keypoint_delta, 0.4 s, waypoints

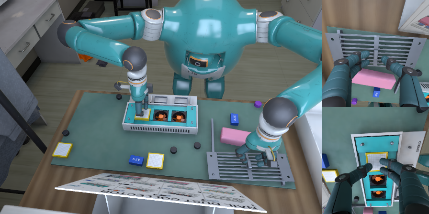R -91 645 538, 0 100 0, 9 0 100, 15, tips 0 -15 143, 12 17 145, -12 17 145. L 263 654 335, 0 100 0, -100 0 5, 26, tips 0 22 145, 12 -21 147, -12 -21 147. Base. Camera 1519, -3 76 65, 100 3 0

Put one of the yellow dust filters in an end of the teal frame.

R500506500499500489501500511t500493503i500504501m500504501 L500500500496500500505500500t500500501i500500500m500500500 B500500500
